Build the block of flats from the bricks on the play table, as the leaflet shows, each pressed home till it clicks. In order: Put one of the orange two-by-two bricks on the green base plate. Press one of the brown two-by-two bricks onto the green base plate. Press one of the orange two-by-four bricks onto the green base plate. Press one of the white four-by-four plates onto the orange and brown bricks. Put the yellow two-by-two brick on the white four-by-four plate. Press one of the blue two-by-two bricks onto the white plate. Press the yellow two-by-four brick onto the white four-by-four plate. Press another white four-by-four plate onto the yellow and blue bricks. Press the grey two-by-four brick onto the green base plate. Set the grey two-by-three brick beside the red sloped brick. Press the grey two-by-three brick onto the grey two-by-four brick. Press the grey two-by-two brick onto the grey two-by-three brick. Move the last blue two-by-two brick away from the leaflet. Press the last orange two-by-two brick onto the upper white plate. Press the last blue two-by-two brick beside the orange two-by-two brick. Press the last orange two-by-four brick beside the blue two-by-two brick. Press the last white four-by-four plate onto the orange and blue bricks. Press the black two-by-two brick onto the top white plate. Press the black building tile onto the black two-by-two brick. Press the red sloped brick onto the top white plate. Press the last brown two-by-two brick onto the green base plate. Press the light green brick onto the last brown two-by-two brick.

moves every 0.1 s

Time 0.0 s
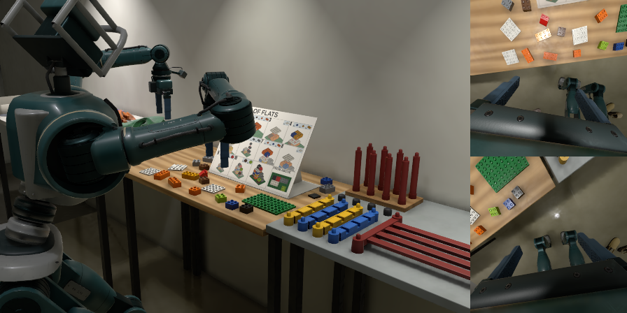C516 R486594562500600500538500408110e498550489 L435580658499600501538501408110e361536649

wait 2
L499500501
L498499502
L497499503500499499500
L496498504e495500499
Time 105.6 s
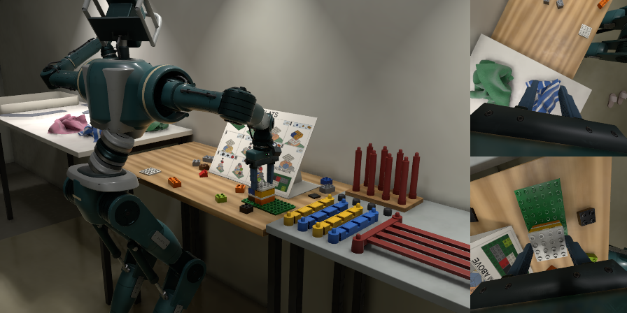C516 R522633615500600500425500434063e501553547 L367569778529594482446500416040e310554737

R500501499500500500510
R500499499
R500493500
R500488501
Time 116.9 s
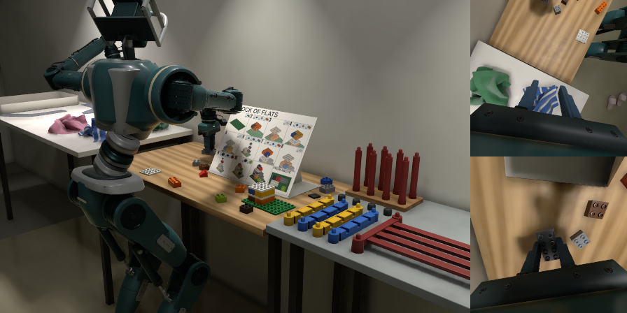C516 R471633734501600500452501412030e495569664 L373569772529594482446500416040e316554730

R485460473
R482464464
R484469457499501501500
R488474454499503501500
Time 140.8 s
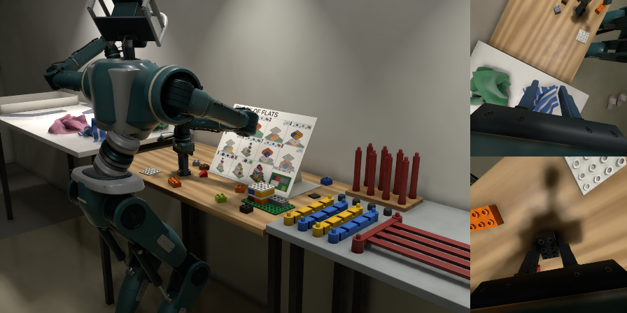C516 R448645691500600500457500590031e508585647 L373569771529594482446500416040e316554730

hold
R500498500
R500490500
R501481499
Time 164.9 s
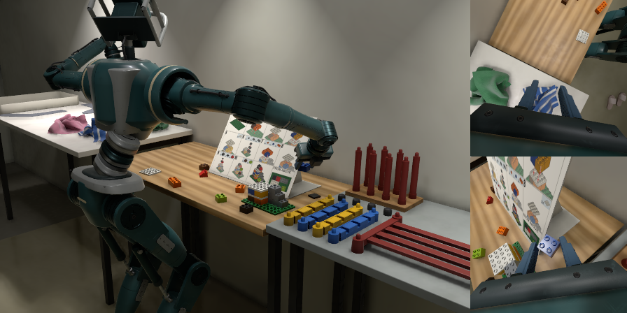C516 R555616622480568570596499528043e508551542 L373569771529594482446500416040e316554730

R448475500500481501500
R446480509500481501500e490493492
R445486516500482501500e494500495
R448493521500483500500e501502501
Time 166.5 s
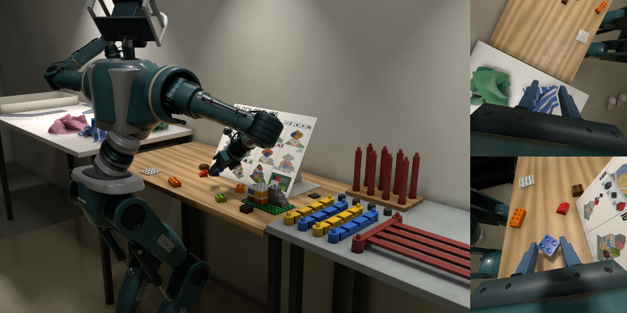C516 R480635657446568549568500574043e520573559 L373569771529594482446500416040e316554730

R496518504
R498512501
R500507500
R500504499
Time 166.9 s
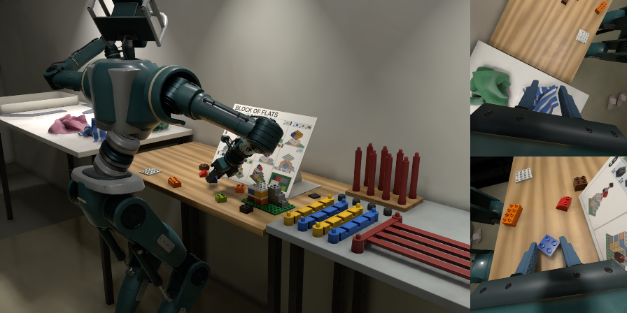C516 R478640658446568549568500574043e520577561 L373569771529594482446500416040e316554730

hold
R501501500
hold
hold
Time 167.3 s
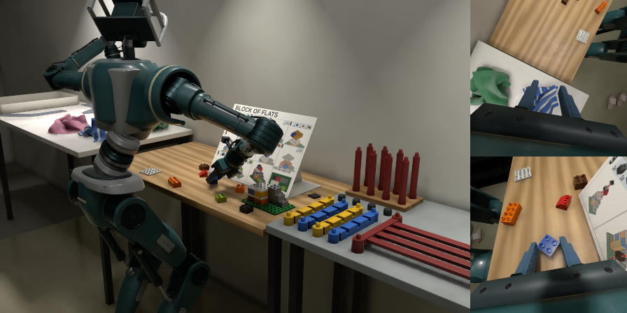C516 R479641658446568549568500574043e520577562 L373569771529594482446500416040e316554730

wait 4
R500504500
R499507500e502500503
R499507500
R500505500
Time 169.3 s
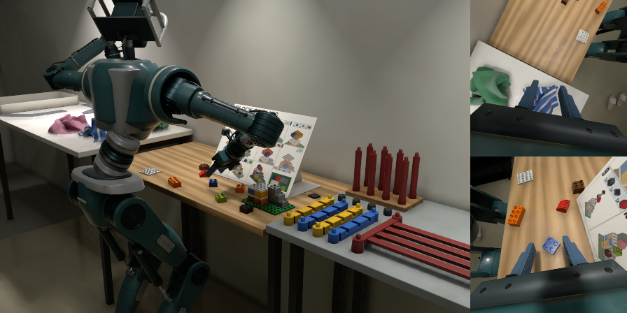C516 R481633655449572547568499573054e520572559 L373569771529594482446500416040e316554730

R521481479491500490500
R526487478489500488500
R528491481488500488500
R529492485488500488500
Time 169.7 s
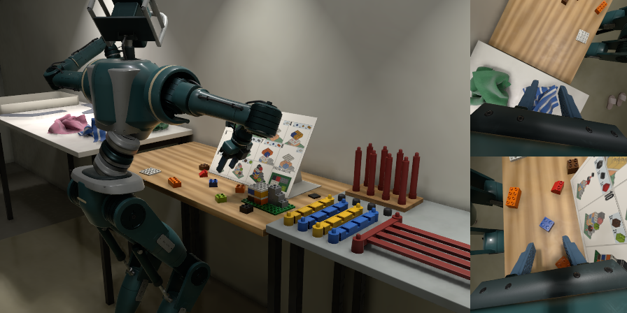C516 R492627647463586534568500573054e518564555 L373569771529594482446500416040e316554730

R530492488488500487500
R532490488489500487500
R533488485489500488500
R531487483491500491500
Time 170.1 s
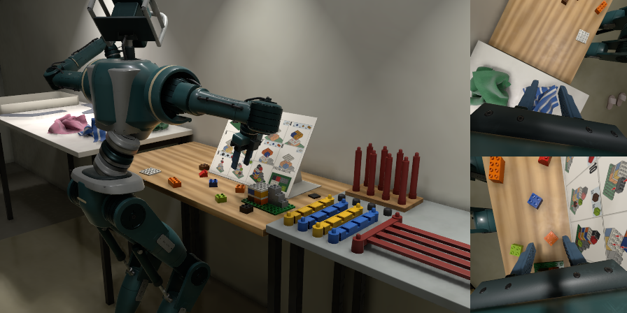C516 R505622640479596519568500573054e519562555 L373569771529594482446500416040e316554730

R526488485494499494500
R517492490497499496500
R507497495
hold
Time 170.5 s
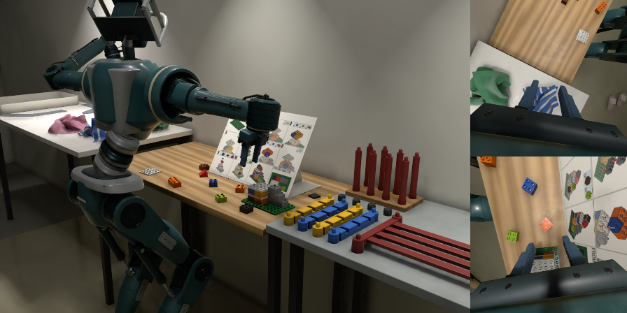C516 R511619637484597515568500574054e518560553 L373569771529594482446500416040e316554730

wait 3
B498500503
B492499513
B483497528
B474495542
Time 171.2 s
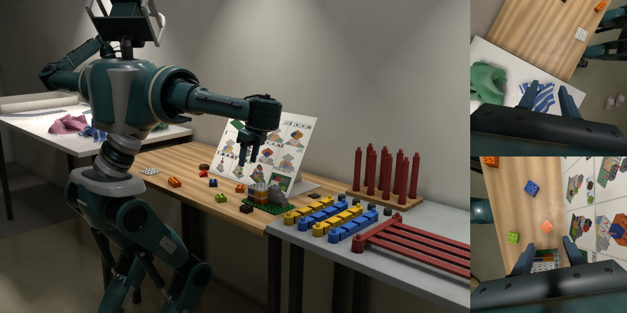C516 R509620638483597515565500576054e519560555 L365569768529594483449500414040e310554724

B467494554
B462493563
R500499500 B458492570
B456491573
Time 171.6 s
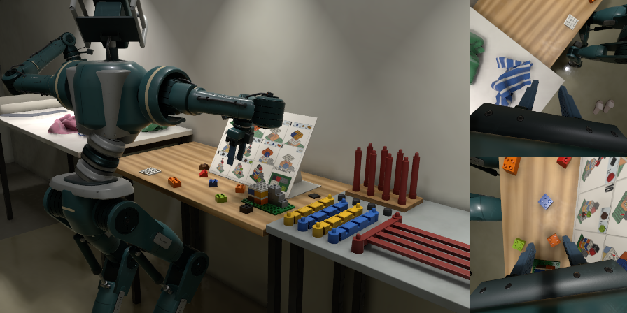C516 R497619643481597511550500587054e522560563 L333569744532594488466500406040e286554692

B456491574
B458491571
B462492563
B467494555
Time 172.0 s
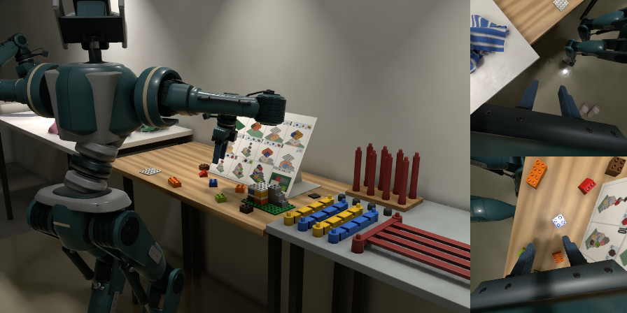C516 R483619646479597507530500595054e524560573 L300569710534594496487500401040e266554649

B474495543
B482497531
B491499515
hold
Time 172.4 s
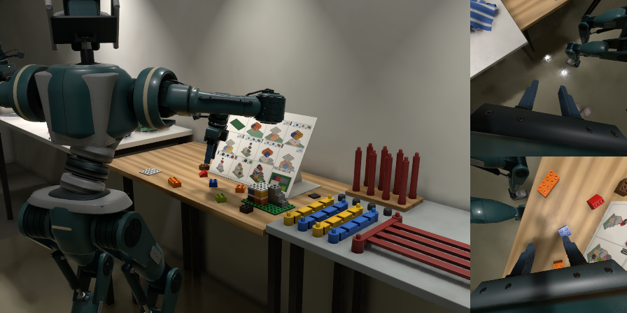C516 R476619646478597505521499598054e524560578 L288569692534594499496500400040e260554628

hold
hold
hold
R501501500
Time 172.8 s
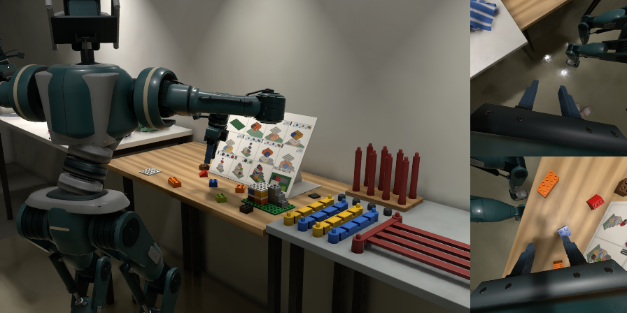C516 R476619647478597505521500598054e524560578 L289569693534594499496500400040e260554629

R510505499500500498500
R520510499499500496500
R532515498498500492500
R541518497497500488500
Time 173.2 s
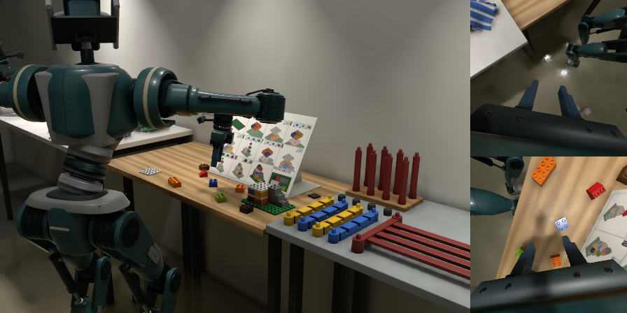C516 R484623646484599504521500598054e524559576 L289569693534594499496500400040e260554629

R543517494497501487500
R541515493498501489500
R534512494499500493500
R525510496
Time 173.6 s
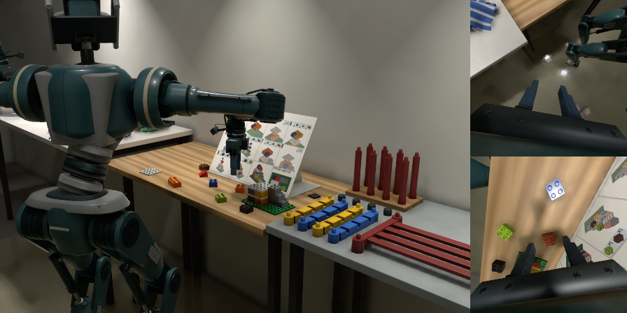C516 R501630644499600501522500598054e524558573 L289569693534594499496500400040e260554629

R514509497
R504508499
R500505500
hold
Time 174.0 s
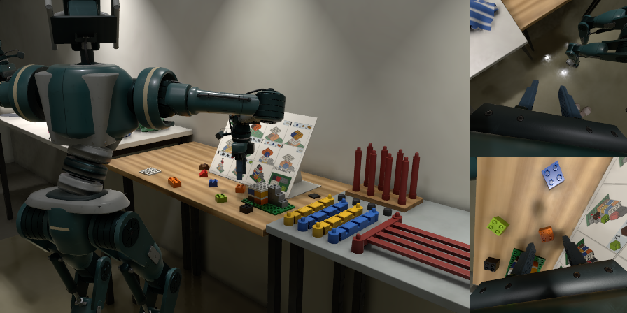C516 R505633643500600500522500598054e523558573 L289569693534594499496500400040e260554629

hold
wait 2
R498512499
R496524497500499500500
R496526498
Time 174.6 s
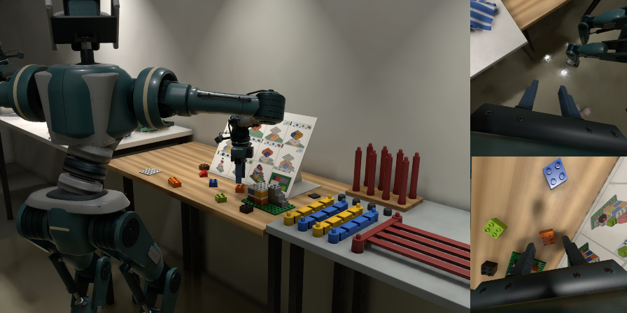C516 R504638642500600500521500598054e524559573 L289569693534594499496500400040e260554629

R499520499
R500513500
R500508500
hold
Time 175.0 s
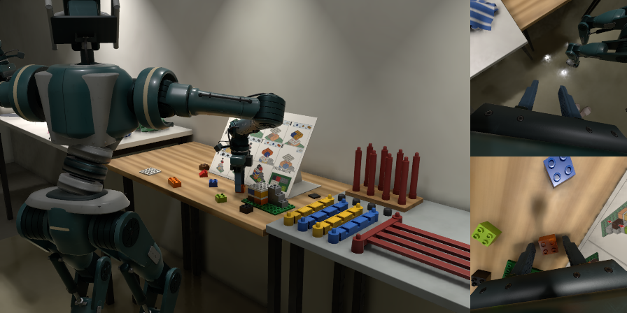C516 R503644642500600500521500598054e524562575 L289569693534594499496500400040e260554629

hold
R500500500500500500460
R500500500500500500460
R500500500500500500460
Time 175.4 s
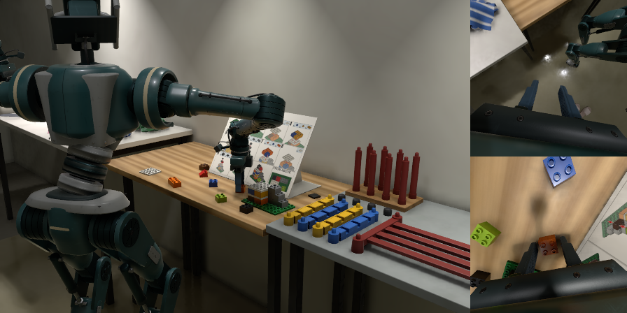C516 R503645642500600500521500598040e524562575 L289569693534594499496500400040e260554629

R500500500500500500460
hold
hold
R500498500
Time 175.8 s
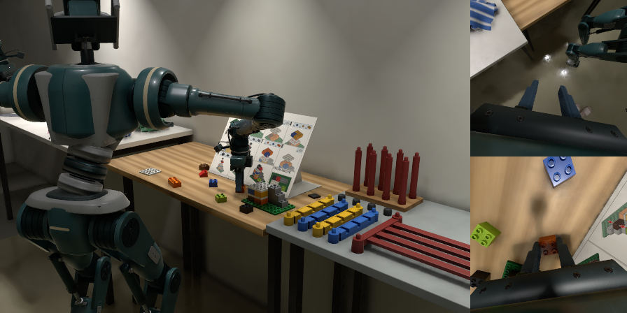C516 R503645642500600500521500598030e524562575 L289569693534594499496500400040e260554629

R500489500
R501478500500501500500
R501466498500506500500
R502460494500512500500
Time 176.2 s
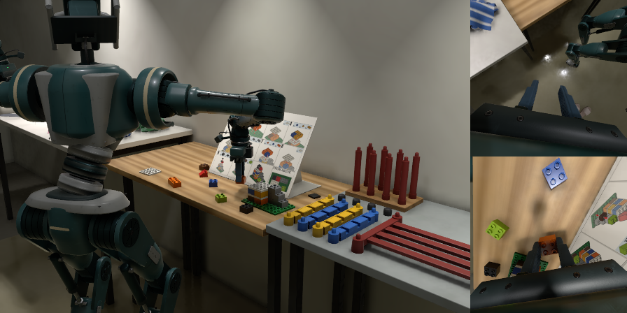C516 R504633642500600501527499596030e523559573 L289569693534594499496500400040e260554629

R505463488500516500500
R508473482499517500500
R510483478499518500500
R511490475500519500500
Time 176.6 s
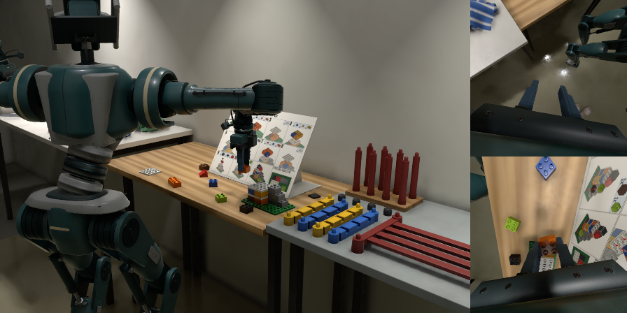C516 R507623633500600500551500586030e521551563 L289569693534594499496500400040e260554629

R512494472500518500500e488482471
R512497471500517500500e487484473
R513501471500516500500e486485474
R513505473500514500500
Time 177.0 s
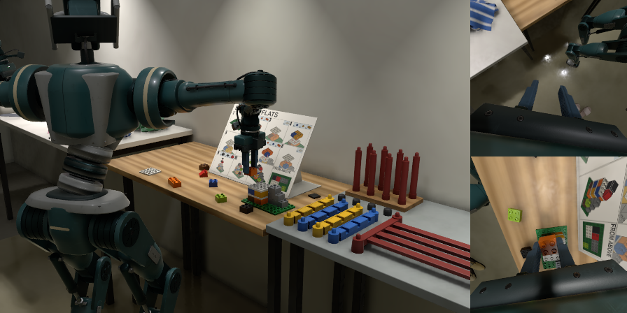C516 R513622621500600501570499571030e516543551 L289569693534594499496500400040e260554629

R511508479499509500500
R509507486500506500500
R505507493
R501506498
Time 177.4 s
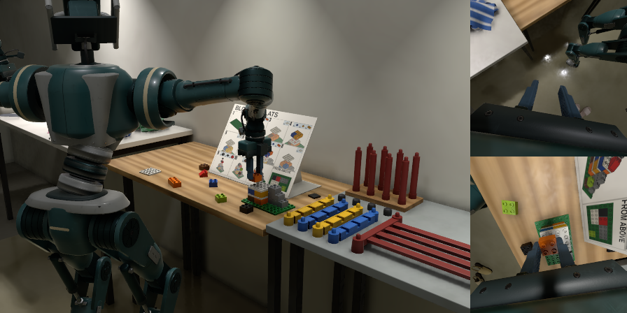C516 R516625616500600501576499565030e513540547 L289569693534594499496500400040e260554629

R499505500
R500503500
hold
hold
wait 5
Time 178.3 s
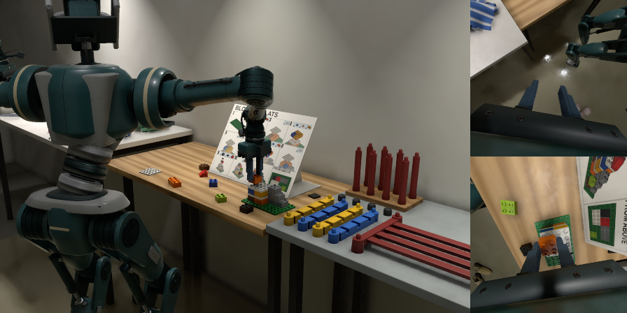C516 R516627616500600501576499565030e513540547 L289569693534594499496500400040e260554629

R499503501
R498506501
R499506500
R500505500
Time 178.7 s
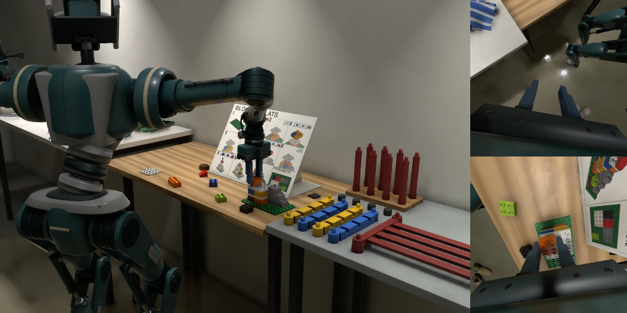C516 R515629616500600501576499565030e514541548 L289569693534594499496500400040e260554629

R500503501
hold
R499501500
R499501499
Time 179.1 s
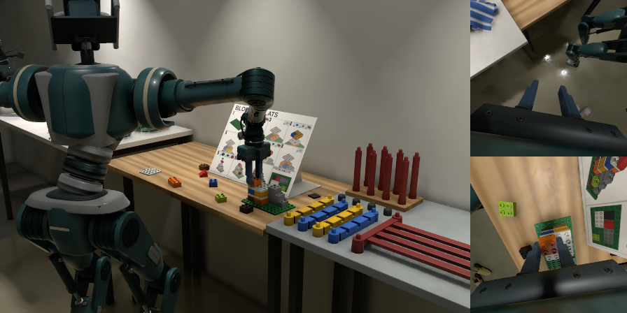C516 R515629616500600501576499565030e514541549 L289569693534594499496500400040e260554629

R500501499
R501502499
R501506499
R500509500
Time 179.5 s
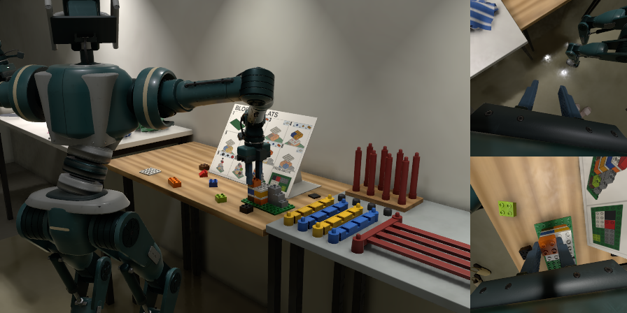C516 R515630616500600501576499565030e514541549 L288569693534594499496500400040e260554629

R500510500499500500500
hold
R500505500
R500501500
R500500500
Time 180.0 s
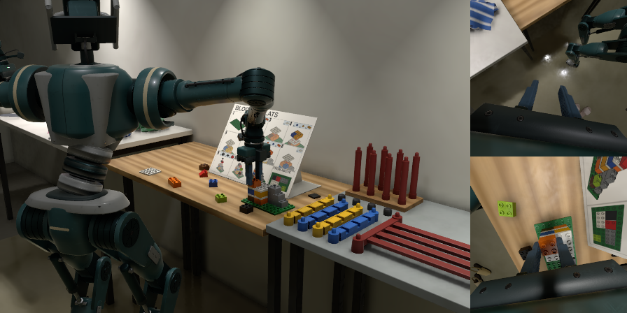C516 R515630616500600501576499565030e514541549 L289569693534594499496500400040e260554629

hold
hold
R500500499500500500510
hold
hold
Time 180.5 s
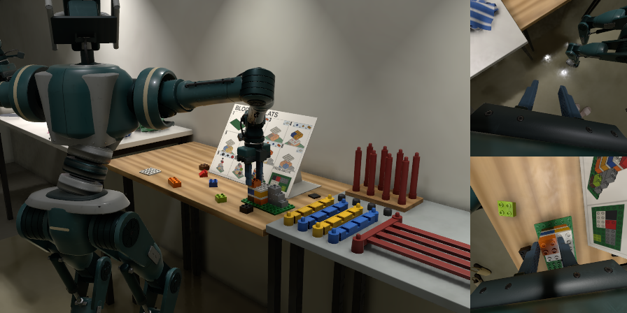C516 R515630616500600501576499565040e514541549 L289569693534594499496500400040e260554629

hold
R500495501
R499487502
R492482510500496500500
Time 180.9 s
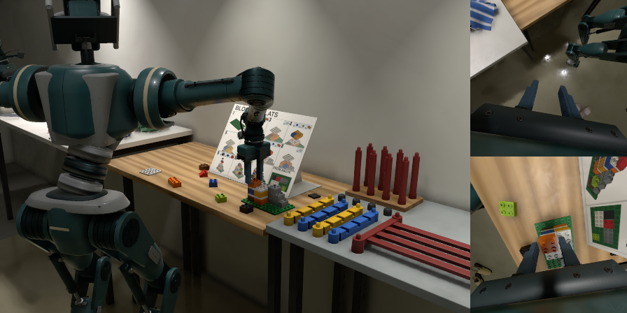C516 R515628616500600501576499565040e514541548 L289569693534594499496500400040e260554629

R481482522500490500500
R474484530500485500513
R472486532500483500500
R473490530500482500500
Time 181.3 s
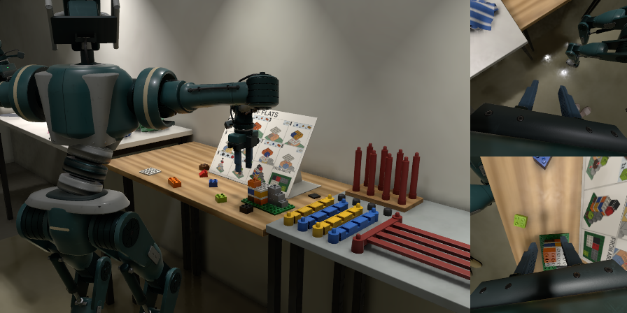C516 R505621628500600500562499579050e518546556 L289569693534594499496500400040e260554629

R474493528500481500500
R475496526500481500500
R476500525500481500500
R477504525500481501500
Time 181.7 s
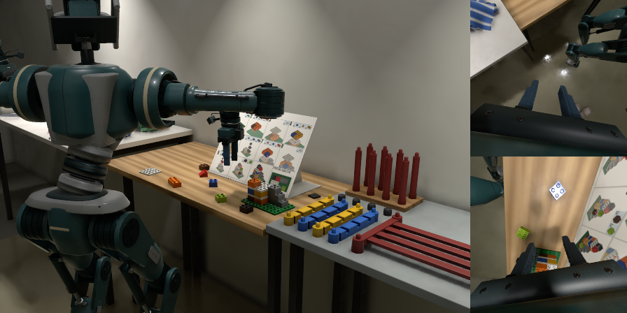C516 R496618638500600500540500592053e523555570 L289569693534594499496500400040e260554629

R477506527500482501500
R475509529500482500500e502521542
R474514531500482500500
R477519528500483500500
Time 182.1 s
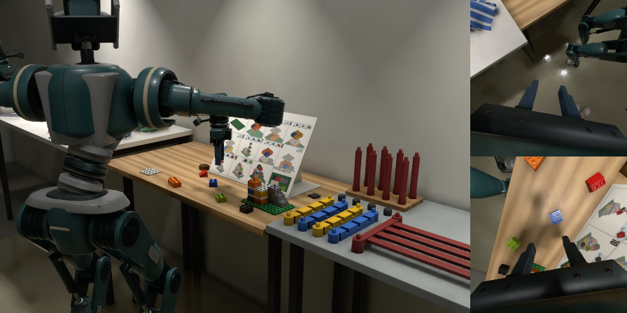C516 R484623651500600500510500599053e524565588 L289569693534594499496500400040e260554629

R482524521500486500500
R489523512501491500500
R495518505501496500500
R500511501
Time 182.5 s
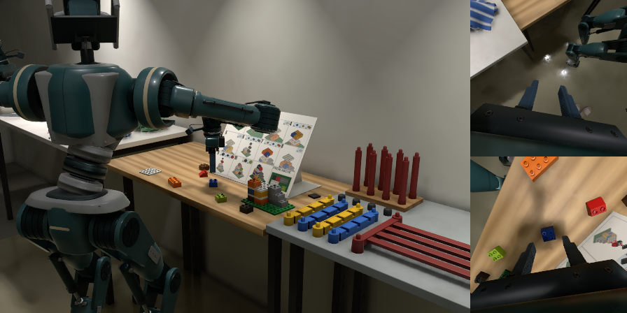C516 R479632658500600500496500600053e522571597 L289569693534594499496500400040e260554629

hold
hold
hold
hold
hold
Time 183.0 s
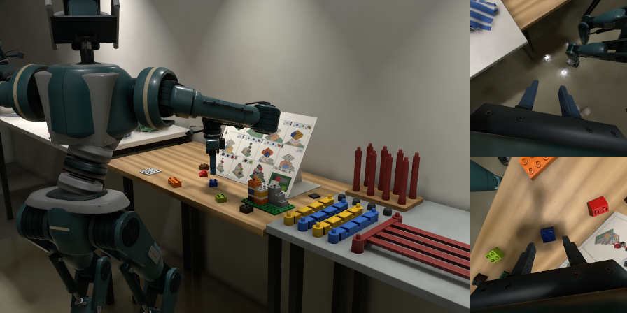C516 R479633658500600500496500600053e522572596 L289569693534594499496500400040e260554629

R499512500
R498524500
R498526500
R499520500
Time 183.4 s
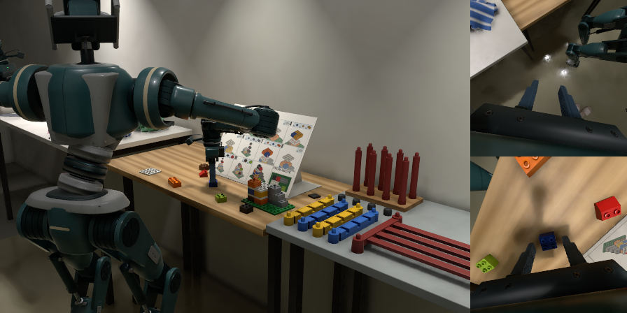C516 R478642658500600500496500600053e521575597 L289569693534594499496500400040e260554629

R499513500
R500507500
hold
hold
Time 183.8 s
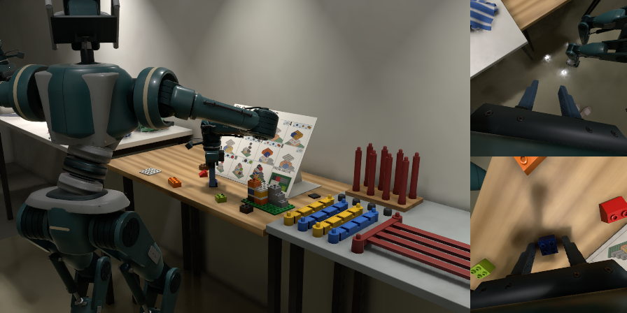C516 R478644658500600500496500600053e521576597 L289569693534594499496500400040e260554629

R500500500500500500460
R501500500500500500460
R501500500500500500460
R500500500500500500460
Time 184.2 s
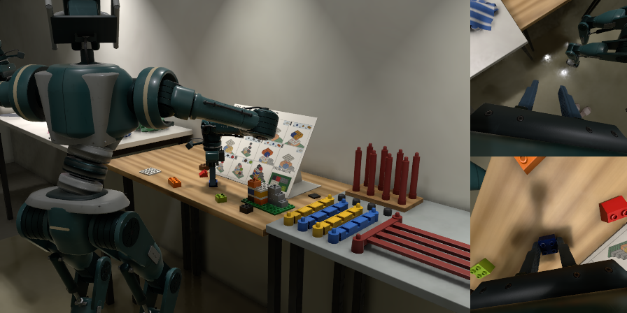C516 R478644658500600500496500600031e521576597 L289569693534594499496500400040e260554629

R500500500500500500467
hold
R500499500
R500490500
R501480499
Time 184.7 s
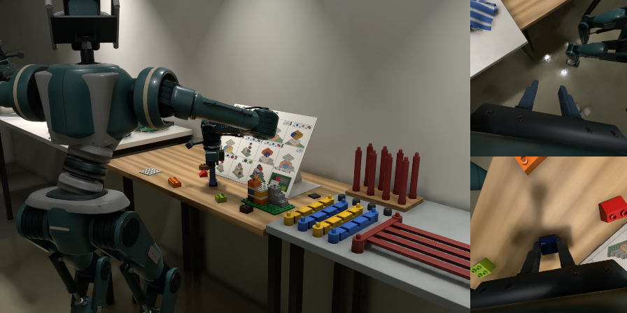C516 R478643658500600500496500600030e521576597 L289569693534594499496500400040e260554629

R509477493500503500500
R519478486500506500500
R529477477500512500500
R534476470499516500500
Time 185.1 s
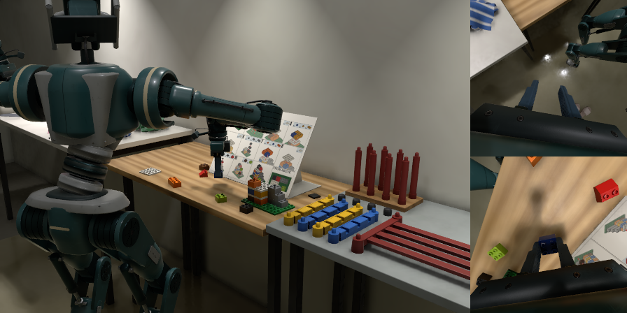C516 R486633652500600501505499600030e523568588 L289569693534594499496500400040e260554629

R534476467499518500500
R530478468500519500500
R526481469500520500500
R524484469499519500500
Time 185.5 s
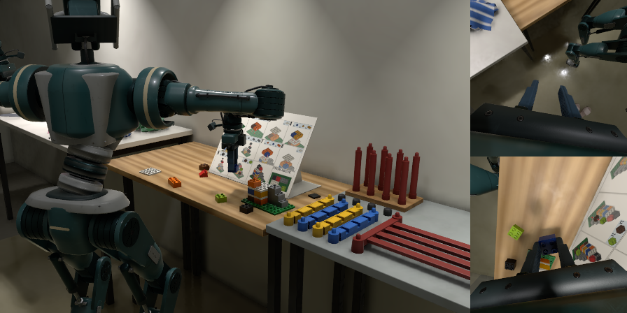C516 R499623638500600500533499594030e523554568 L289569693534594499496500400040e260554629

R523486469499519500500
R523487467500520500500e484476461
R526491463500520500500
R529496461500519500500
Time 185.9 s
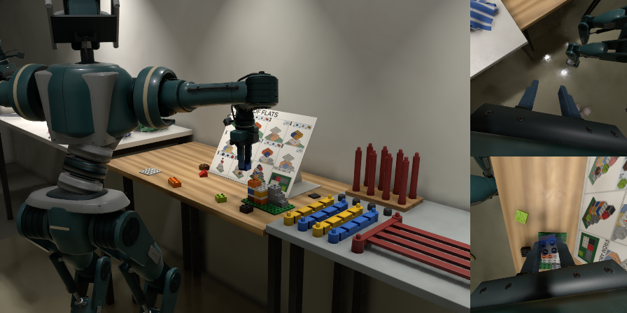C516 R509618624500600500559500581030e516543551 L289569693534594499496500400040e260553629

R530504461499517500500
R526512467500514500500
R517517478500509500500
R509518488500505500500
